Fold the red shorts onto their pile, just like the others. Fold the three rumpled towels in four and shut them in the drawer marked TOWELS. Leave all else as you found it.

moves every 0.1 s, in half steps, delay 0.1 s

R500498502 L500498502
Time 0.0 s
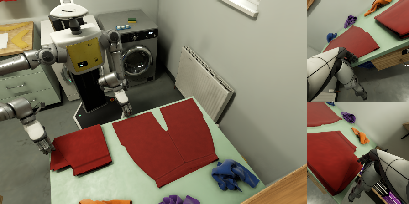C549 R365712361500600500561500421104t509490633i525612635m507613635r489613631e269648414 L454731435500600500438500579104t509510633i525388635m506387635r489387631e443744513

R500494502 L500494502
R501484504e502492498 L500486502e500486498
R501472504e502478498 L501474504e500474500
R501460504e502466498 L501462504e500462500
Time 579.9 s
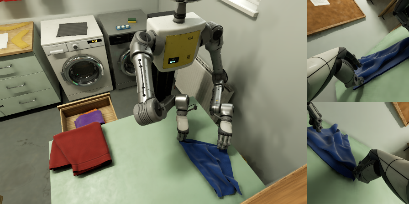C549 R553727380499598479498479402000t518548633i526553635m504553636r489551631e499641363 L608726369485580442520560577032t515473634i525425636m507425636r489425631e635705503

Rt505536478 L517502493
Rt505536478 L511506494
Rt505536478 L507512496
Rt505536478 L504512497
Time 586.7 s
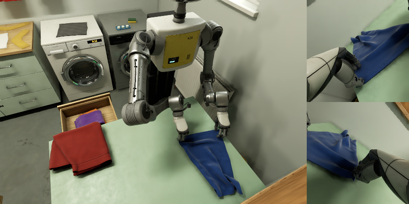C549 R552727380505598480524479405000t518548633i526553635m504553636r489551631e487643363 L613731393502599486487514598035t514476635i525425636m507425636r489425631e614713508

Rt505536478i491476487 L502512500511496502500
R500498500500498500500t505536478 L502510500
Rt505536478 Lt500498500
Rt505535478
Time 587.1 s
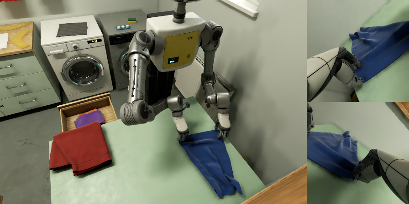C549 R553727380506598480527479406000t518549633i527553635m504553636r489551631e485644363 L613732393501600494484506599033t514474634i525425636m507425635r489425631e614713503

Rt505535478
Rt505535478 Lt500497500
Rt505535479
R502500500t505535479
Rt505535479 Lm499500500
Rt505535479
Rt505535479
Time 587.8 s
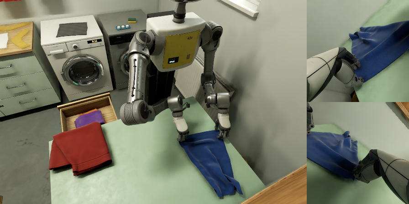C549 R553727380506598480527479406000t518549633i527553635m504553636r489551631e485643363 L613732393501600494484506599032t515473634i525425636m506425635r489425631e614713503

Rt505535479
Rt505535479
Rt505535479 Li500503500m500502500r500501500
Rt505535479 Lt501496501i500506500m501505500r500504500
Rt505535479 Li500506500
Rt505535479 Lt501496500i500507500m500505500r500504500
Rt505535479 Lt501494500i500507500m500505500r500504500
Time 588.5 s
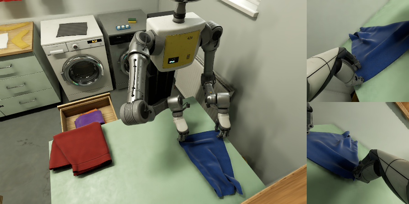C549 R553727380506598480527479406000t518549633i527553635m504553636r489551631e485643363 L613732393501600494484506599026t515472635i525431636m507430635r489428631e614713503

Rt505535479 Lt501494500i500507500m500505500r500504500
Rt505535479 Lt501495500i500507499m500505500r500504500
Rt505535479 Lt501494500i500507499m500505500r500505500
Rt505535479 Lt501494500i500507500m500505500
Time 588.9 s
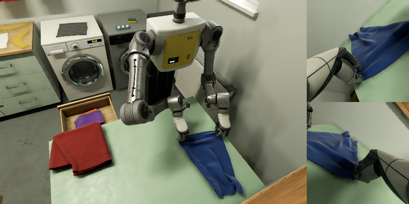C549 R553727380506598480527479406000t518549633i527553635m504553636r489551631e485643363 L613732393501600494484506599015t516468635i525438636m507435635r489432631e614713503

Rt505535479 Lm500505500r500505500
Rt505535479 Lt501495500i500506499m500505500r500505500
Rt505535479 Lt501494500i500507498m500505500
Rt505535479 Lt500498500m500506500r500505500
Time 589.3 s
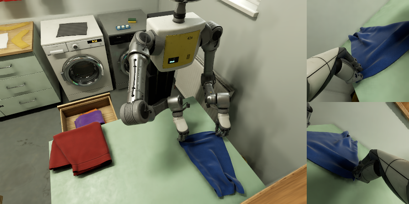C549 R553727380506598480527479406000t518549633i527553635m504553636r489551631e485643363 L613732393501600493484507599004t516463635i525444636m507441636r489439631e614713503

Rt505535479 Lt500499499m500506499r500505500
Rt505535479 Lt501495499i498502500m500502499r500505500
Rt505535479 Lt502479493i496510496m499505496r500506500
Rt505535479 Lt505464485i494518492m499509495
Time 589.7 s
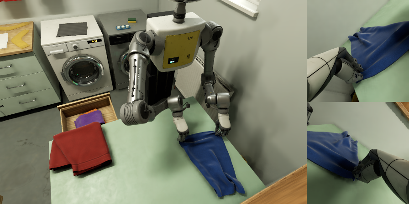C549 R553727380506598480527479406000t518549633i527553635m504553636r489551631e485643363 L613732393501600493484507599002t516463635i526446636m507444636r489445631e614713503

Rt505535479 Lt507454475i494524487m499513492
Rt505535479 Lt507454475m499513493
Rt505535479 Lt506455476
Rt505535479 Lt506456476i493525487
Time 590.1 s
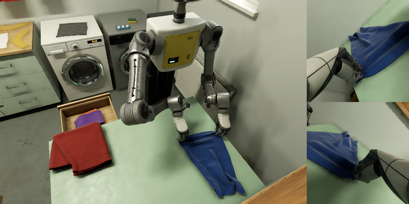C549 R553727380506598480527479406000t518549633i527553635m504553636r489551631e485643363 L613732393501600493484507599000t517460634i526445636m508445635r489448631e614713503

Rt505535479 Lt506457476
Rt505535479 Lt506457476
Rt505535479 Lt506457476
Rt505535479 Lt506457476
R500498500t505535479 L500504502t506457476
R502492498500498498500t505535479 L500496502498500500500t506457476
R501486494500496498500t505535479 L500486502496498501500t506457476
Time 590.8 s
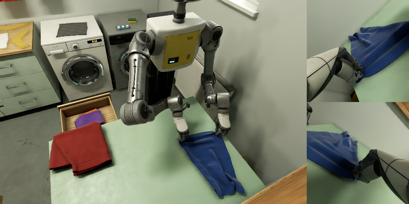C549 R553727380506598480527479406000t518549633i527553635m504553636r489551631e485643363 L613732393501600493484507599000t517459634i526444636m506445635r489448631e614713503

R502478489501492496500t505535479 L500470502494498501500t506457476
R504470487501490494500t505535479e466474494 L500454502493496504500t506457476
R503464483501488494500t505535479e453476497 L501448504491496504500t506457476
R502460481500488492500t505535479e453470497 L500446502491496504500t506457476
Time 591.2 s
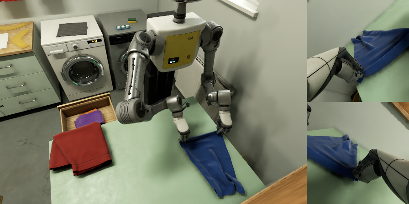C549 R554722377510598481531479407000t518549633i527553635m504553636r489551631e481639362 L613725393499599489482511598000t517459634i526444636m506445635r489448631e614713503

R502458481500486492500t505535479 L500444502491496504500t506457476i492527486
R505458483500486492500t505535479 L500444502491494504500t506457476
R505456483501488494500t505535479 L502444502491496504500t506457476
R505452483499492494500t505535479 L502446502492498502500t506457477
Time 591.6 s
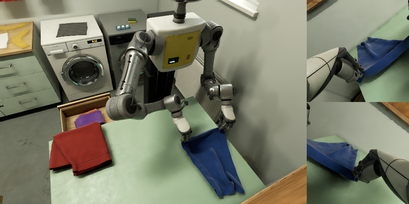C549 R555715373516597483538478410000t518549633i527553635m504552636r489551631e472632361 L613715393497598483479516596000t517459634i526444636m506445635r489448631e613713501

R503450485499492494500t505535479e478456500 L504446499492498502500t506457477
R504450487499492494500t505535479e478454500 L504446499493498504500t506458477
R504448487499492494500t505535479e476456503 L504446497493498504500t506457476
R504446487497492494500t505535479e476454503 L504446497493500504500t506457476m499514492
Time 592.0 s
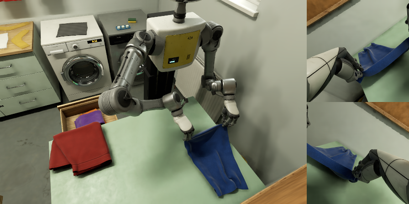C549 R556704369521596483543475413000t518549633i527553635m504552636r489551631e467623361 L614702392495597476477522595000t517458634i527444636m506444635r489448631e614712498

R503444485497492494500t505535479 L505446495493500504500t506458476e521494469
R504444487499492494500t505535479 L507448495493498504500t506458476m498514493e535488471
R504442487499492494500t505535479 L507446495492498502500t506457476e531486471
R504444487499494494500t505535479 L506448497492498502500t506457476e520490468
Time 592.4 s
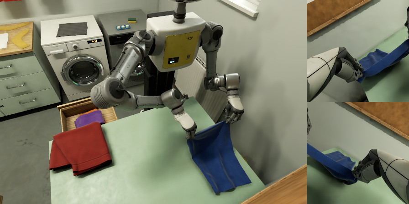C549 R557692366526595483547472416000t518549633i527553635m504552635r489551631e461613362 L615692390493596471475526593000t517458634i527444636m509445635r489448631e618711492

R504444487497494494500t505535479 L503446495493500504500t506457476e513490463
R504444489497492494500t505535479 L505446493494500503500t506457476
R506446489t505535479 L506444491494500501500t506457476
R506446487499498496500t505535479 L504446491t506457476
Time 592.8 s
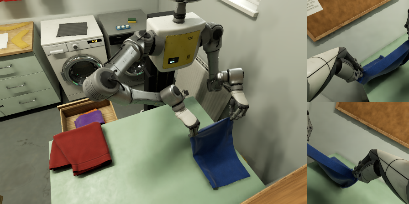C549 R558681363530594483550469419000t518549633i527553635m504552635r489551631e456605364 L616680388492594467475530592000t517458634i527444636m509445635r489448631e622708485

R508446488498500498500t505535479 L506448491t506457476
R506446489498500498500t505535479e494458509 L506446491498500500500t506457476e534472453
R506444489498500498500t505535479 L506446491498500498500t506457476e536470454
R506444489498500498500t505535479 L508446490498500498500t506457476e527470452
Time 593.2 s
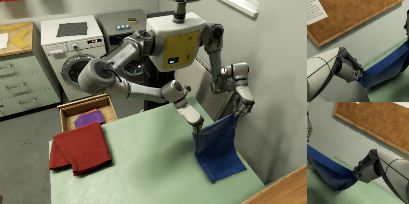C549 R559670360532593482550468420000t518549633i527553635m504552635r489551631e453597366 L617670386492593465475532591000t517458634i527444636m509445635r489448631e626704475

R506448491t505535479 L506448489498500498500t506457476e517472452
R506452491498500498500t505535479 L506452489t506457476e516476456
R505462493t505535479 L504462491498500500500t506457476
R503472495498500500500t505535479 L505470495t506457476
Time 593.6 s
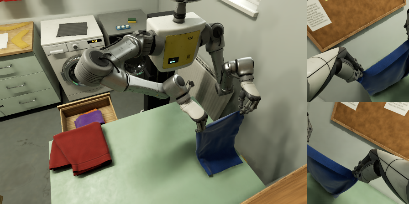C549 R560660357533593481549466420000t518549633i527553635m504552635r489551631e451589369 L618660383493593464475533591000t517458634i527444636m509445635r489448631e630698465

R502484498t505535479 L502482498t506457476
R500492502t505535479 Lt506457476
Rt505535479 Lt506457476
Rt505535479 Lt506457476
Rt505535479 Lt506457476
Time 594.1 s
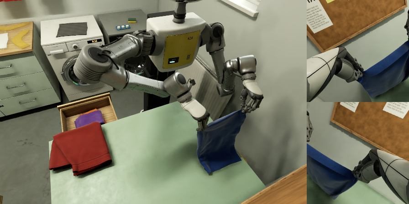C549 R561657356533593481550466420000t518549633i527553635m504552635r489551631e451587370 L618657382492593463475534591000t517458634i527444636m509445635r489448631e631696461

Rt505535479 Lt506457476
Rt505535479 L503500504t506457476
Rt505535479 Lt506457476
Rt505535479 Lt506457476
Rt505535479 L501498504t506457476
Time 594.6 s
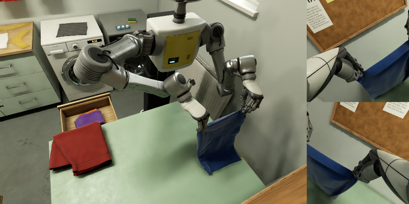C549 R561657356533593481550466420000t518549633i527553635m504552635r489551631e451587370 L619657382492593463475534591000t517458634i527444636m509445635r489448631e631696461

Rt505535479 Lt506457476
Rt505535479 Lt506457476
Rt505535479 Lt506457476
Rt505535479 Lt506457476
Rt505535479 Lt506457476
Rt505535479 Lt506457476
Rt505535479 Lt506457476 B499499500
Rt505535479 Lt506457476 B494497500
R499498504t505535479 Lt506457476 B486493500
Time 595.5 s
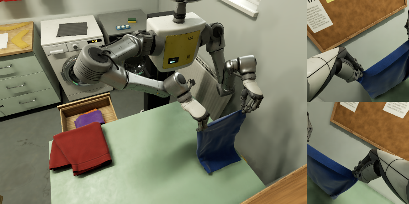C549 R560657356532593481550466420000t518549633i527553635m504552635r489551631e450587370 L619657382492593463475534591000t517458634i527444636m509445635r489448631e631696462

Rt505535479 Lt506457476 B477489501
Rt505535479 Lt506457476 B469486501
Rt505535479 Lt506457476 B462482501
Rt505535479 Lt506457476 B456479501
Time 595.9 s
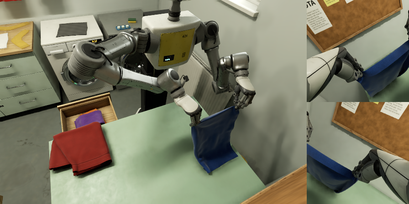C549 R552657364532593481550466420000t518549633i527553635m504552635r489551631e443587376 L610657390492593463475534591000t517458634i527444636m509445635r489448631e624696468

Rt505535479 Lt506457476 B450476501
Rt505535479 Lt506457476 B445474501
Rt505535479 Lt506457476 B440471501
Rt505535479 Lt506457476 B437470501
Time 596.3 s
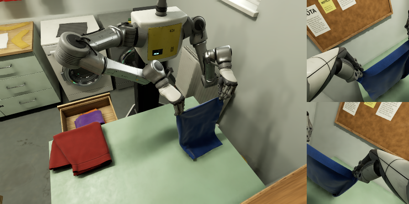C549 R535657380533593481550466420000t518549633i527553635m504552635r489551631e427587391 L593657405492593463474534591000t517458634i527444636m509445635r489448631e607696483

Rt505535479 Lt506457476 B435469501
Rt505535479 Lt506457476 B434468502
Rt505535479 Lt506457476 B433468502
Rt505535479 Lt506457476 B434469501
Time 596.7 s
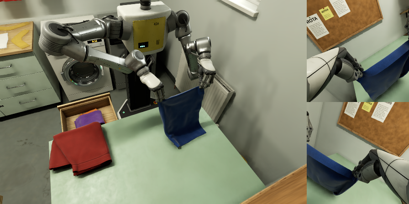C549 R512657399533593481550466421000t518549633i527553635m504552635r489551631e405587409 L570657425493593463474534590000t517458634i527444636m509445635r489448631e585696502

Rt505535479 Lt506457476 B437470501
Rt505535479 Lt506457476 B441471501
Rt505535479 Lt506457476 B444473501
Rt505535479 Lt506457476 B449476501
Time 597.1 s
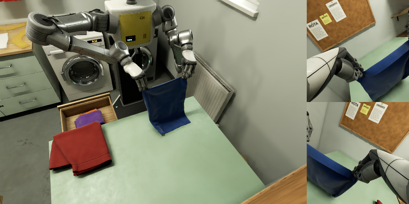C549 R490657418533592481551466421000t518549633i527553635m504552635r489551631e383587428 L548657444493593463474534590000t517458634i527444636m509445635r489448631e563696522

Rt505535479 Lt506457476 B454478501
Rt505535479 Lt506457476 B462481501
Rt505535479 Lt506457476 B469485501
Rt505535479 Lt506457476 B476489501
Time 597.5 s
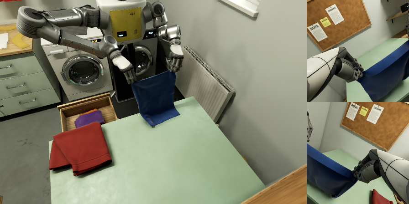C549 R475657431533592481551466421000t518549633i527553635m504552635r489551631e367587441 L533657457493593463473534590000t517458634i527444636m509445635r489448631e546696536

Rt505535479 Lt506457476 B484492500
Rt505535479 Lt506457476 B493496500
Rt505535479 Lt506457476
Rt505535479 Lt506457476
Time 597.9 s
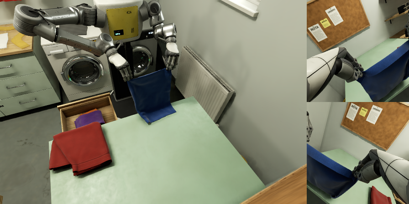C549 R471657435533592481551466421000t518549633i527553635m504552635r489551631e361587446 L529657461493593463473534590000t517458634i527444636m509445635r489448631e540696541

Rt505535479 Lt506457476
Rt505535479 Lt506457476
Rt505535479 Lt506457476
Rt505535479 Lt506457476
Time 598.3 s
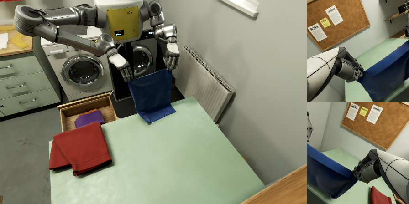C549 R471657434533593481551466421000t518549633i527553635m504552635r489551631e361587446 L529657461493593463473534590000t517458634i527444636m509445635r489448631e540696541

Rt505535479 Lt506457476
Rt505535479 Lt506457476
Rt505535479 Lt506457476
Rt505535479 Lt506457476
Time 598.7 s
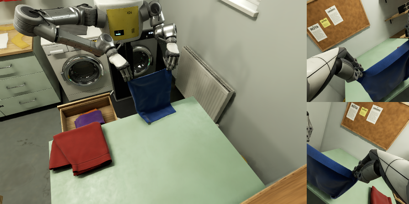C549 R471657434533593481551466421000t518549633i527553635m504552635r489551631e361587446 L529657461493593463473534590000t517458634i527444636m509445635r489448631e540696541

Rt505535479 Lt506457476
Rt505535479 Lt506457476
Rt505535479 Lt506457476
Rt505535479 Lt506457476
Rt505535479 Lt506457476
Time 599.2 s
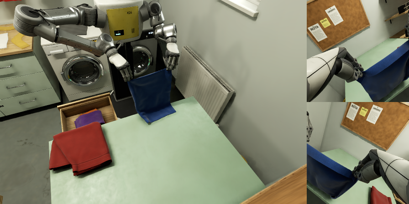C549 R471657435533593481551466421000t518549633i527553635m504552635r489551631e361587446 L529657461493593463473534590000t517458634i527444636m509445635r489448631e540696541

R500496502t505535479 L500496502t506457476
R501486504t505535479e502490500 L500486502t506457476e500488500
R501472504t505535479e502474500 L501472504t506457476e500474500
R501456504t505535479e502460500 L499456504t506457476e502460498
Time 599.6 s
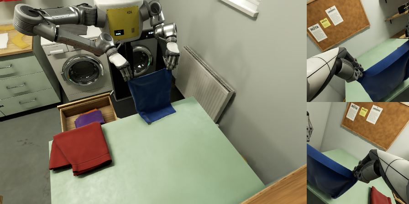C549 R471655435533593481551466421000t518549633i527553635m504552635r489551631e361586446 L529655461493593463473534590000t517458634i527444636m509445635r489448631e540695540

R499446504t505535479e498452502 L499446504t506457476e502452491
R498446502t505535479e498452502 L501446504t506457476e502450491
R500452502t505535479e500456500 L501454504t506457476e502456498
R500458502t505535479e504460497 L500458502t506457476e500460502
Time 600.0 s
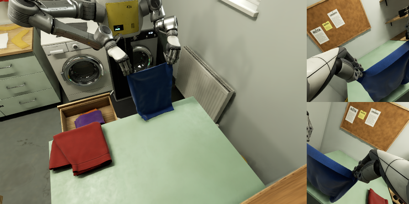C549 R471645435533593481551466421000t518549633i527553635m504552635r489551631e361577447 L529645461493593463473534590000t517458634i527444636m509445635r489448631e541686539

R500456502t505535479e502458498 L500456502t506457476e500456500
R501454504t505535479e502458498 L500456502t506457476e500456500
R501456504t505535479e504460497 L501458504t506457476e500458502
R501458504t505535479e504460497 L501458504t506457476e500458502
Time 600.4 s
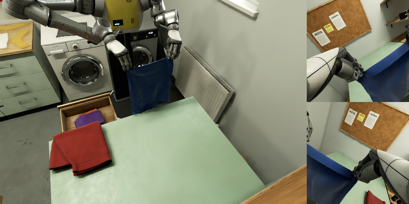C549 R471636435533593481551466421000t518549633i527553635m504552635r489551631e361568447 L529636461493593463473534590000t517458634i527444636m509445635r489448631e541677539

R500462502t505535479e504462497 L501460504t506457476e499460504
R500470502t505535479e505468495 L500470502t506457476e496468511
Rt505535479 Lt506457476e498484511
Rt505535479 Lt506457476
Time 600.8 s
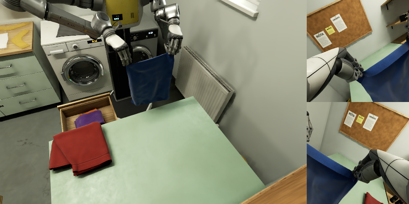C549 R471630435533593481551466421000t518549633i527553635m504552635r489551631e361560446 L529630461493593463473534590000t517458634i527444636m509445635r489448631e540669540

Rt505535479 Lt506457476
Rt505535479 Lt506457476
Rt505535479 Lt506457476
R499496504t505535479 Lt506457476
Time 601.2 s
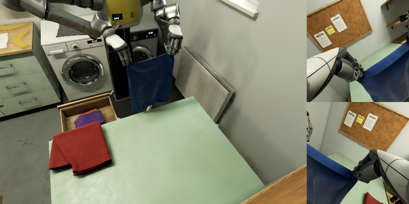C549 R471630434533593481551466421000t518549633i527553635m504552635r489551631e361559446 L529630461493593463473534590000t517458634i527444636m509445635r489448631e540668541

Rt505535479 Lt506457476
Rt505535479 Lt506457476
Rt505535479 Lt506457476
Rt505535479 Lt506457476
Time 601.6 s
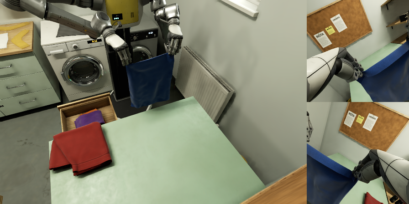C549 R471630435533593481551466421000t518549633i527553635m504552635r489551631e361559446 L529630461493593463473534590000t517458634i527444636m509445635r489448631e540668541

Rt505535479 Lt506457476
Rt505535479 Lt506457476
Rt505535479 Lt506457476
Rt505535479 Lt506457476
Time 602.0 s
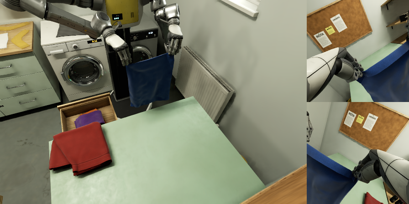C549 R471630434533593481551466421000t518549633i527553635m504552635r489551631e361559446 L529630461493593463473534590000t517458634i527444636m509445635r489448631e540668541

Rt505535479 Lt506457476
Rt505535479 Lt506457476
Rt505535479 Lt506457476
Rt505535479 Lt506457476
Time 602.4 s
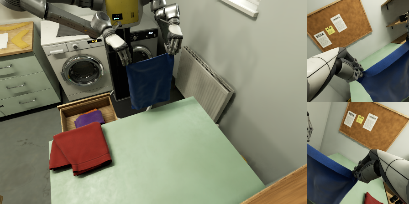C549 R471630435533593481551466421000t518549633i527553635m504552635r489551631e361559446 L529630461493593463473534590000t517458634i527444636m509445635r489448631e540668541

Rt505535479 Lt506457476
Rt505535479 Lt506457476
Rt505535479 Lt506457476
Rt505535479 Lt506457476
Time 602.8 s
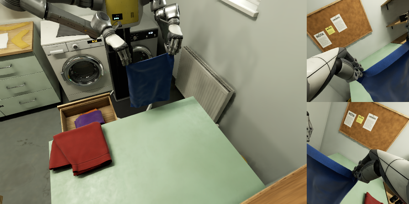C549 R471630435533593481551466421000t518549633i527553635m504552635r489551631e361559446 L529630461493593463473534590000t517458634i527444636m509445635r489448631e540668541

Rt505535479 Lt506457476
Rt505535479 Lt506457476
Rt505535479 Lt506457476
Rt505535479 Lt506457476
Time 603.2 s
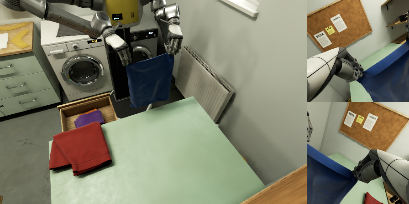C549 R471630435533593481551466421000t518549633i527553635m504552635r489551631e361559446 L529630461493593463473534590000t517458634i527444636m509445635r489448631e540668541

Rt505535479 Lt506457476
Rt505535479 Lt506457476
Rt505535479 Lt506457476
Rt505535479 Lt506457476
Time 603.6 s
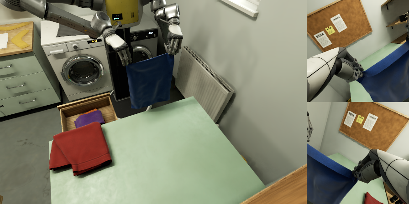C549 R471630435533593481551466421000t518549633i527553635m504552635r489551631e361559446 L529630461493593463473534590000t517458634i527444636m509445635r489448631e540668541

Rt505535479 Lt506457476
Rt505535479 Lt506457476
Rt505535479 Lt506457476
Rt505535479 Lt506457476
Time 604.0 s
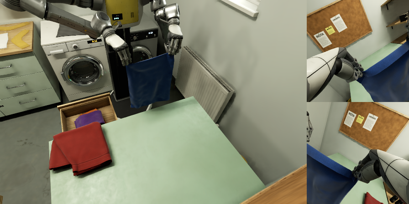C549 R471630435533593481551466421000t518549633i527553635m504552635r489551631e361559446 L529630461493593463473534590000t517458634i527444636m509445635r489448631e540668541

Rt505535479 Lt506457476
Rt505535479 Lt506457476
Rt505535479 Lt506457476
Rt505535479 Lt506457476
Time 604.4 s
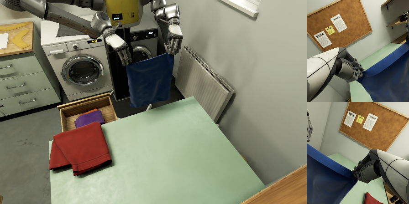C549 R471630435533593481551466421000t518549633i527553635m504552635r489551631e361559446 L529630461493593463473534590000t517458634i527444636m509445635r489448631e540668541

Rt505535479 Lt506457476
Rt505535479 Lt506457476
Rt505535479 Lt506457476
Rt505535479 Lt506457476
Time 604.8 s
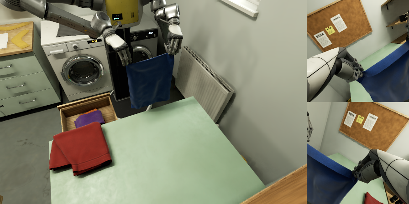C549 R471630435533593481551466421000t518549633i527553635m504552635r489551631e361559446 L529630461493593463473534590000t517458634i527444636m509445635r489448631e540668541

Rt505535479 Lt506457476
Rt505535479 L499498504t506457476
R499502506502500502500t505535479 L499502506502500500500t506457476
R496506511t505535479 L498506509504500501500t506457476
